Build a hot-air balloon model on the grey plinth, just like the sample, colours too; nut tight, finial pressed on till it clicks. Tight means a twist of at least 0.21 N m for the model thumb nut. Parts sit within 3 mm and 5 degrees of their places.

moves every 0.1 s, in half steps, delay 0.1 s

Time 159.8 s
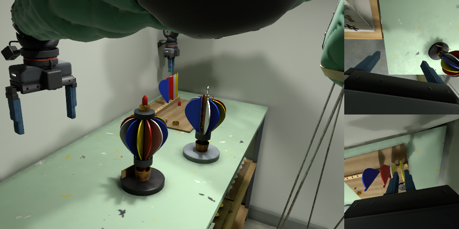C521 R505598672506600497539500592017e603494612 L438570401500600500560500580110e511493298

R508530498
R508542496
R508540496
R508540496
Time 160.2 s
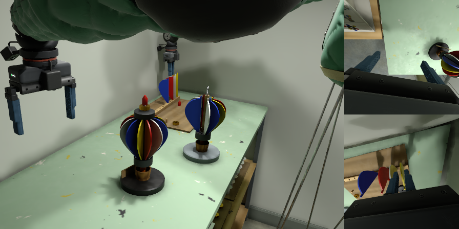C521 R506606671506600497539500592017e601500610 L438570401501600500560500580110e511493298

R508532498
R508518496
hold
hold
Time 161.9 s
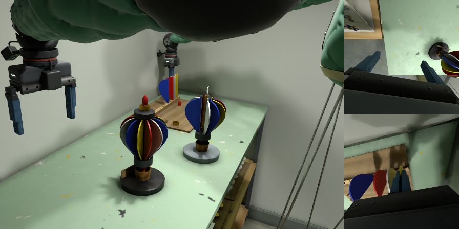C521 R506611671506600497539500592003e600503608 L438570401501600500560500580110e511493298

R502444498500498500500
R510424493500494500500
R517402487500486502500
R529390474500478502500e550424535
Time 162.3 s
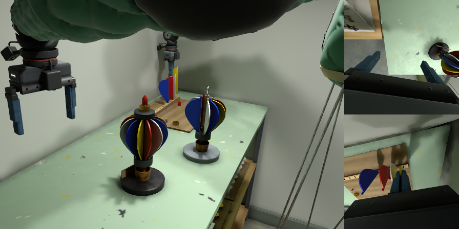C521 R506600671506600498537500593003e605493613 L438570401501600500560500580110e511493298

R536384454500472502500e556416537
R535388434500472500500e556426529
R532398420498474500500e549436523
R525406405498476500500e539440514
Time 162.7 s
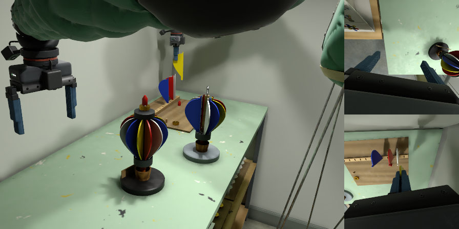C521 R512578662505600500520499598003e621474623 L439570401500600500560500580110e511493298

R520418397498478500500
R516430387498480500500
R514438383498482500500e510468501
R511448375498484500500e502468498
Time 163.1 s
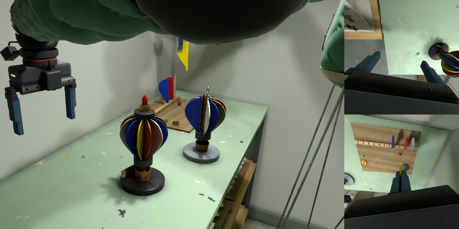C521 R515561641504600501504499600003e633461627 L438570401501600500560500580110e511494298

R509454371498486500500e490472495
R507462371498488500500e477478491
R503466372498490500500e469484490
R501472368498492500500e459482486
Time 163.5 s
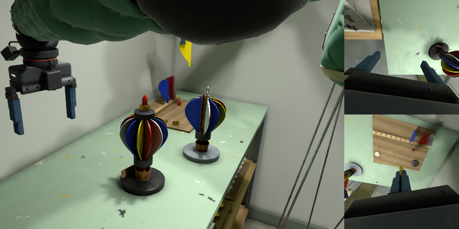C521 R517551615503600501494500600003e635453627 L438570401501600500560500580110e511494298

R499476366500492500500
R499480370500492500500
R499484366e441490479
R497486368498496500500e435490475
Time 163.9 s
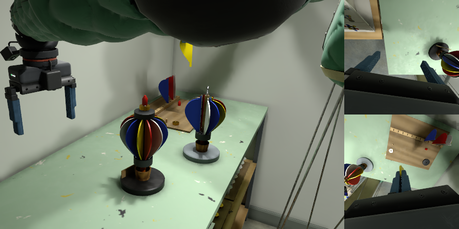C521 R516546588503600501488499599003e629449624 L438570401501600500560500580110e511494298

R497488368498494500500e428492472
R497490368498494500500e426498470
R497492370500494500500e420498464
R497496366500494500500e414498459
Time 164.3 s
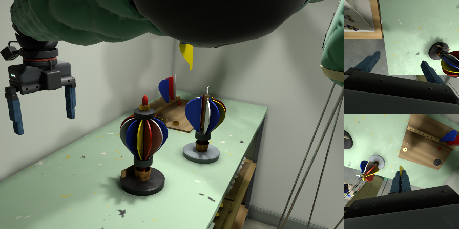C521 R515544557503600501484500599003e614445618 L438570401501600500560500580110e511494298

R497498366498494500500e411502455
R499504366498492500500e409508451
R501510370498490502500e409514447
R501518370500488502500e407518443
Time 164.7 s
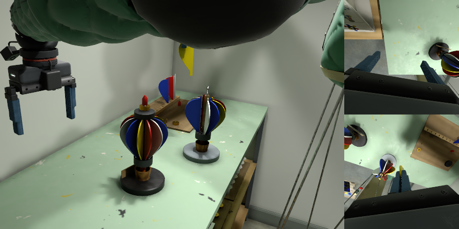C521 R514545533503600501480500598003e602444611 L438570401501600500560500580110e511494298

R501526374498486502500e406524437
R505542376498482502500 L506496498
R508556387498478502500
R513582409498472502500
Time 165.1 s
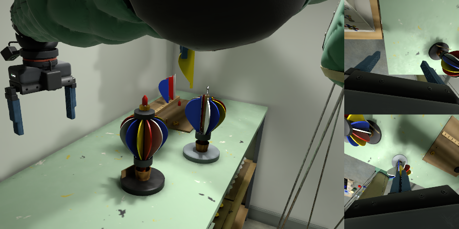C521 R514552503502600501468500595003e580450596 L438570401501600500560500580110e511494298

R517604439498468502500e442572455
R523614481498468502500e467574476
R527610511498474502500e488570495
R531588520500484502500
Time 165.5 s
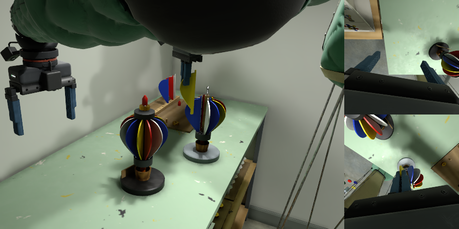C521 R516571493501600500450500587003e573460591 L438570401501600500560500580110e511494298

R529560518
R521530511500498502500
R510512505
hold
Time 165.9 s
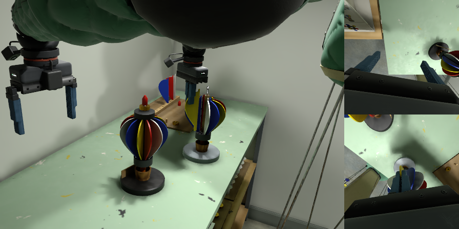C521 R521586496500600500444500583003e574469593 L439570401500600500560500580110e511494298

hold
hold
hold
hold
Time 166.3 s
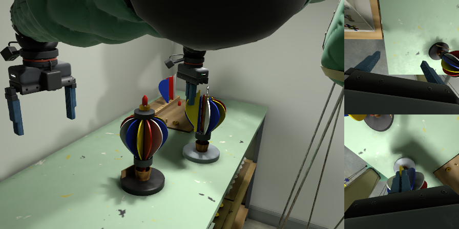C521 R521586496500600500444500583003e574469593 L438570401501600500560500580110e511494298

hold
hold
R504498502
hold
hold
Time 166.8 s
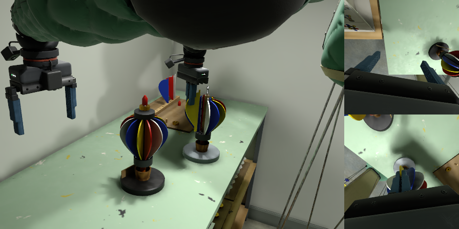C521 R522586497500600500444500583003e575469593 L438570401500600500560500580110e511494298

hold
R504498502
R508498504
R512500505
R512500507
R512502507
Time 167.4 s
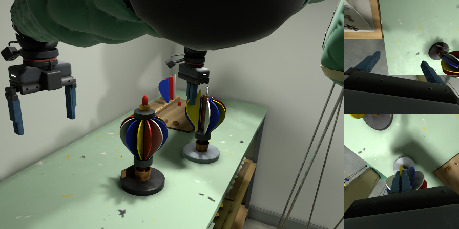C521 R523586497500600500444500583003e575469594 L438570401501600500560500580110e511494298

R512502507
R512502507
R512500507
R510502505
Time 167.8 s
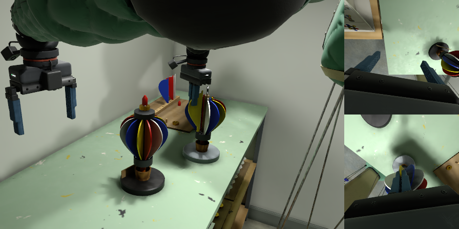C521 R524587499500600500444500583003e577470595 L438570401500600500560500580110e511494298

R508506502
R506506500
R504504500
R502504502
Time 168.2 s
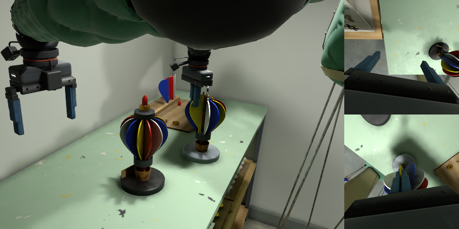C521 R526589499500600500444500583003e577471596 L438570401500600500560500580110e511494298

R502506502
R502508500
R502508500
R504508500
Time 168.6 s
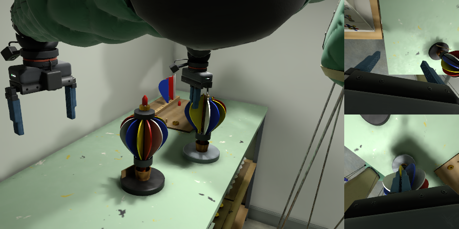C521 R525591499500600500444500583003e577472596 L438570401501600500560500580110e511494298

R504508500e489510489
R502508500e489504491
Re492504492
hold
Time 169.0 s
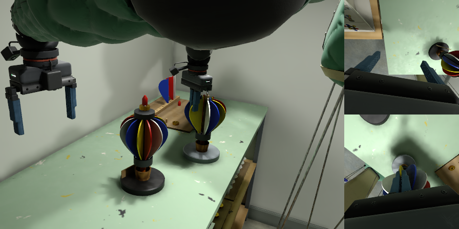C521 R525593499500600500444500583003e576473595 L438570401500600500560500580110e511494298

R504496500
hold
R504498502500500500515
R504498502500500500509
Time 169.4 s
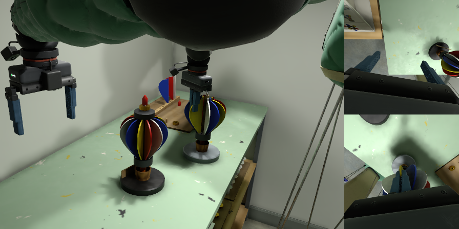C521 R525593499500600500444500583003e576473595 L438570401501600500560500580110e511494298

hold
hold
R502486500
R502468500
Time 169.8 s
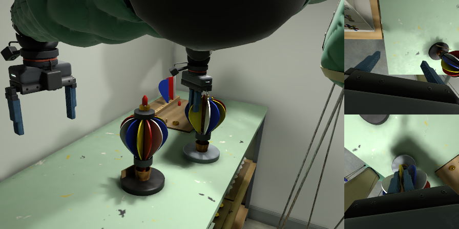C521 R526593499500600500444500583012e577473595 L438570401501600500560500580110e511494298

R502452500
R504444500
R501444514500510500500
R492452538500526498500e519474515
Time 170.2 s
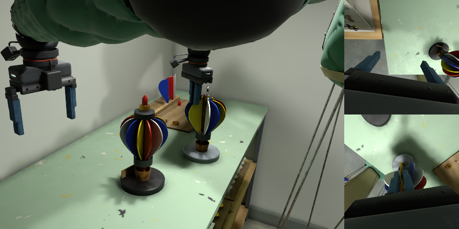C521 R525585499500600500444500583012e578468596 L438570401501600500560500580110e511494298

R484458569502544496505
R475462599502560496500
R474468622502566496503e561488547
R479478629500562496500e560492543
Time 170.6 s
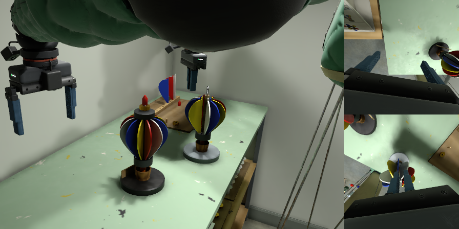C521 R522576512502600501470500595017e586462603 L438570401501600500560500580110e511494298

R481488631500554498500
R483498631502546498500
R489508631502536498500e548512529
R495520626500524498500e543516526
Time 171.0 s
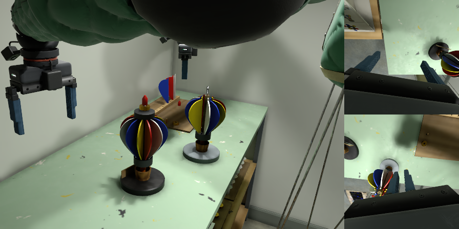C521 R517574539505600499509500600015e601461613 L439570401500600500560500580110e511494298

R495526630500518500500
R495528628500512500505
R495528628500510500500e527526515
R493526629502508500500
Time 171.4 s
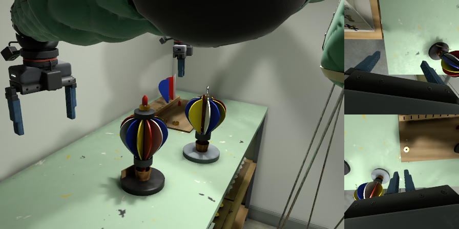C521 R515579566506600498524500597016e612464619 L438570401501600500560500580110e511494298

R489522631502508500497
R489522627500506500500
R489518629500506500500e504534502
R487516629502506502500e490530497
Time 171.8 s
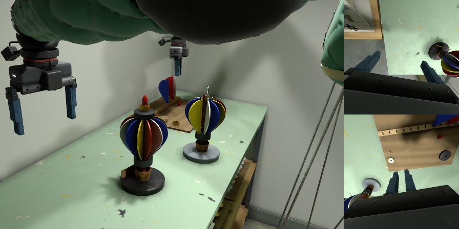C521 R512584593506600498529500596017e618469622 L438570401501600500560500580110e511494298

R485516633502506502500e482530493
R485514627500504500500
R485512629500504500500
R483512627502506500500
